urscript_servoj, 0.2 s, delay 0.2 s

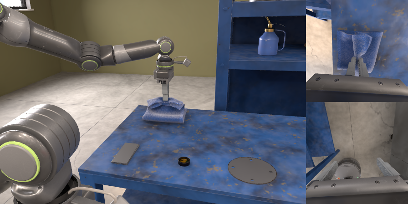R joints 48 11 68 13 -115 8, 641 -234 114, 0 0 -100, 0 -100 0, 110. L joints 38 48 50 39 -98 -18, 561 585 85, 0 0 -100, 3 -100 0, 9. Torso joints 835. Camera 830 -433 453, -29 89 -35, 96 29 -4
servoj([0.8403, 0.1961, 1.1882, 0.2354, -2.0052, 0.1426]) # right
rq_move(0) # right
servoj([0.6694, 0.8337, 0.8692, 0.6845, -1.7079, -0.3163]) # left
rq_move(235) # left
set_torso([0.835])

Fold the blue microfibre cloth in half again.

servoj([0.7019, 0.7979, 0.6620, 0.6402, -1.5582, -0.4163]) # left
rq_move(244) # left
